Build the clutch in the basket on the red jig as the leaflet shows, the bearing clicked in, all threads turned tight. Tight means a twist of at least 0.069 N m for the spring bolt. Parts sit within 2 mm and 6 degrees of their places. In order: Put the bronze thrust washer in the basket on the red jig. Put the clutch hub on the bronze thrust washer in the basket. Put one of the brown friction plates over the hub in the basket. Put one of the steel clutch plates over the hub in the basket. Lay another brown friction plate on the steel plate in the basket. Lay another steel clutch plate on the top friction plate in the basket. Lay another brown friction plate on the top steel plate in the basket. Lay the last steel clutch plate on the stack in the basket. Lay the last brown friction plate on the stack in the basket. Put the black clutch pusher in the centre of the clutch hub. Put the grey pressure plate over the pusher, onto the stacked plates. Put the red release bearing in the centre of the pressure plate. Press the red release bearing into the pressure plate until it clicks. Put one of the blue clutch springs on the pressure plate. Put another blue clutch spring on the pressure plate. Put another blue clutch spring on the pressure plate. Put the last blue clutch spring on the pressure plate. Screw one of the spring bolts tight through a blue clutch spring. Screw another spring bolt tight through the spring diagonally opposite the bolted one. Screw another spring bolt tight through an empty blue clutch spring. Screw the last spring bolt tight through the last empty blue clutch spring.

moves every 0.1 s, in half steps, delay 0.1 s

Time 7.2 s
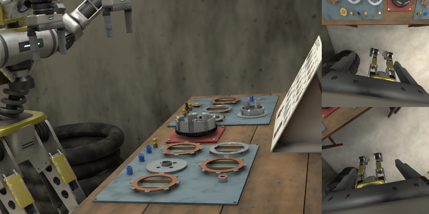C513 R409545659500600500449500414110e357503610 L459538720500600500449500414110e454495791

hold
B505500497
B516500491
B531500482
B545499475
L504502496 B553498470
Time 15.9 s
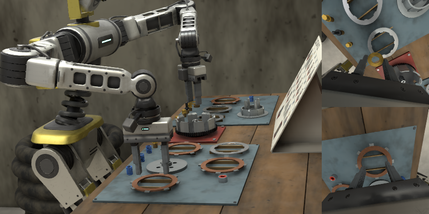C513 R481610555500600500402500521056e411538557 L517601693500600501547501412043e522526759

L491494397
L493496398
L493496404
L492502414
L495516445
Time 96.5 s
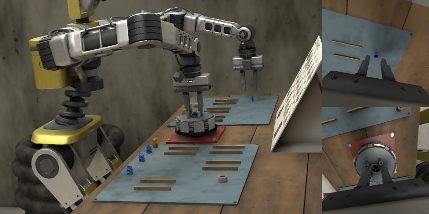C513 R515603660500600500404500528027e485528598 L574607756500600500596500471032e510535784

R500500500500500500510
R500500500500500500509
hold
hold
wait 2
R500496500
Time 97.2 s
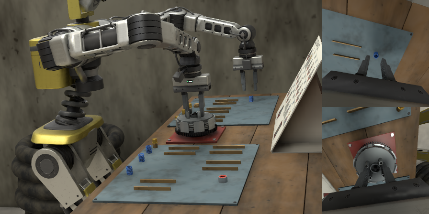C513 R515603660500600500404500528036e485528598 L574607756500600500596500471032e510535784

R500480500
R499460499
R500448489
R502448472
R506472439
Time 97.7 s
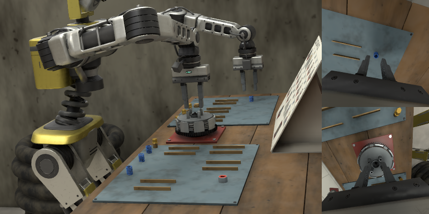C513 R515593657500600500404500528036e482523595 L574607756500600500596500471032e510535784

R506500411
R507514398
R508516397
R507516398e452506448
R507516398
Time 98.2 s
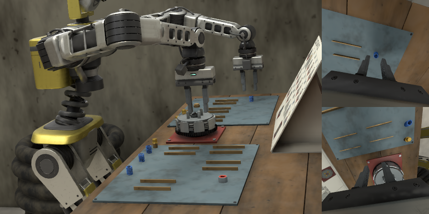C513 R517595630500600500404500528036e469525578 L574607756500600500596500471032e510535784

R507512398
R507514398
R507516398
R507516398
R507514398
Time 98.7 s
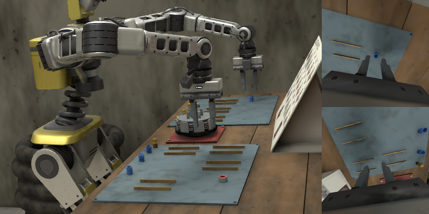C513 R518599602500600500404500528036e457529568 L574607756500600500596500471032e510535784

R507514398
R507514398e477508486
R508514397e484508490
R510514398e491508494
R508516399
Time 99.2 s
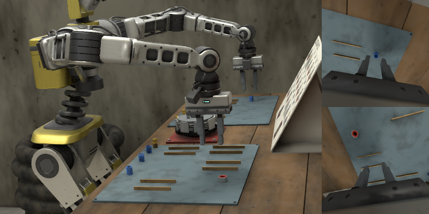C513 R521603573500600501404500529036e451532564 L574607756500600500596500471032e510534784

R507516401
R506516408
R505520435
R504524465
R503516486
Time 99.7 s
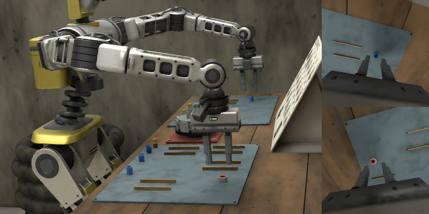C513 R522609553500600500404500529036e453537565 L574607756500600500596500471032e510534784

hold
hold
R500500503500502500500
R500500500
R503508500
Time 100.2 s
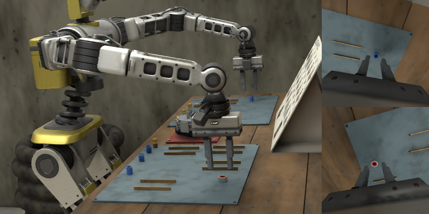C513 R522609552500600500404500529036e453537565 L574607756500600500596500471032e510534784

R504524501
R506532503
R503528500
R501516499
R500506500
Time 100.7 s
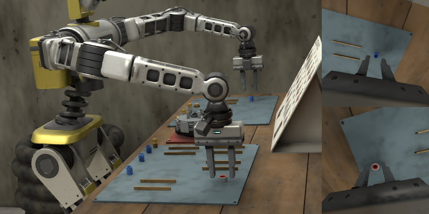C513 R523616552500600500404500529036e455540566 L574607756500600500596500471032e510534784

hold
hold
hold
R500500500500500500477
hold
hold
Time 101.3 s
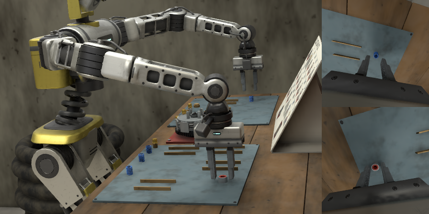C513 R523616553500600500404500529021e455540566 L574607756500600500596500471032e510534784

hold
hold
hold
R500500500500500500490
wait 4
R500478503
R500458511
R496458544
R493468579
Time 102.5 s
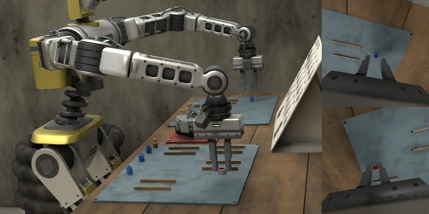C513 R523609557500600500404500529021e453537565 L574607756500600500596500471032e510534784

R493476599
R492480606e499476501
R490482608
R492480609
R492482609
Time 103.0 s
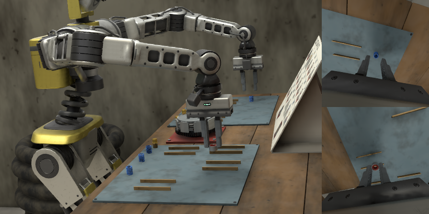C513 R520603586500600500404500529021e453531565 L574607756500600500596500471032e510534784

R492482609
R493480608
R492480606e537478528
R490482608
R492482609
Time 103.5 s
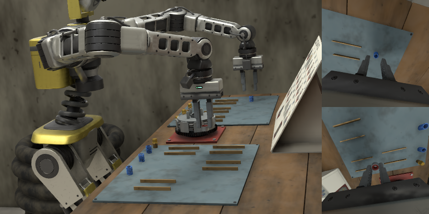C513 R518598616500600500404500529021e463527572 L574607756500600500596500471032e510535784

R492482609
R492482606
R492482606
R493482608
R492484603e545484566
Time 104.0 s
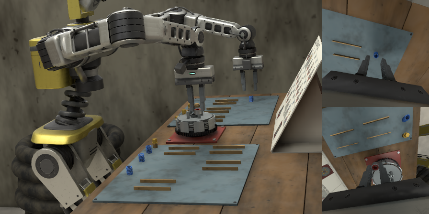C513 R516593646500600500404500529021e477523587 L574607756500600500596500471032e510534784

R493490593e539486566
R495510559
R498528525
R500524506
hold
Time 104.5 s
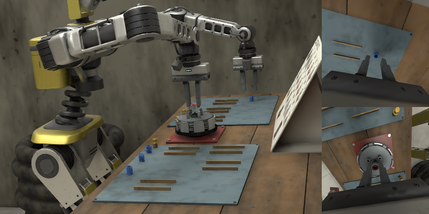C513 R515596660500600500404500529021e484524597 L574607756500600500596500471032e510534784

hold
R500500500
hold
R500504500
R500506500
R500508500
R500508500
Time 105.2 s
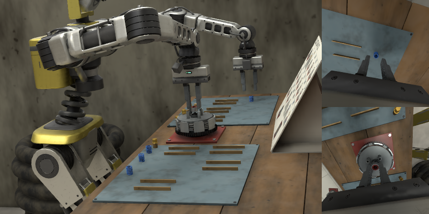C513 R515597660500600500404500529021e484524597 L574607756500600500596500471032e510534784

R500510500
R500510500
R500510500
R500510500
R500510500
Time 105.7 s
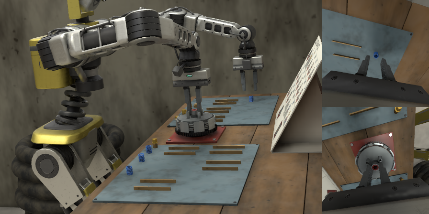C513 R515600660500600500404500529021e484526598 L574607756500600500596500471032e510534784

R500510500
hold
hold
R500500500500500500510
R500500500500500500507
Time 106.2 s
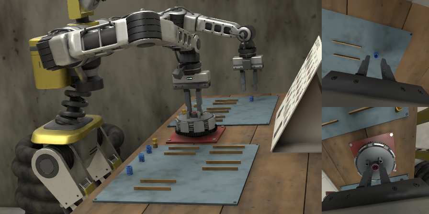C513 R515601660500600500404500529022e484526598 L574607756500600500596500471032e510534784

hold
hold
hold
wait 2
R500492500
R500484500500500500485
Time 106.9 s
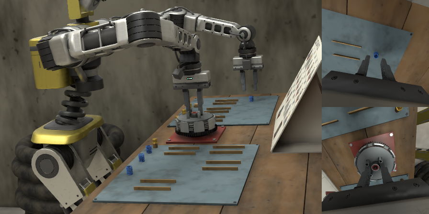C513 R515601660500600500404500529028e484526598 L574607756500600500596500471032e510534784

R500486500
hold
hold
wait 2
R500502500
R500508500
